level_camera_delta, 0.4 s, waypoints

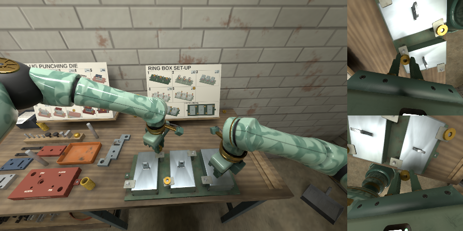R 166 431 190, 0 100 -1, 84 0 54, 24. L -62 439 295, -1 100 1, -47 0 -88, 24. Base. Camera 571, 0 65 76, 100 0 0

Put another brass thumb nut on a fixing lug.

R460506498501441501476 L499499501500500500476 B500500499
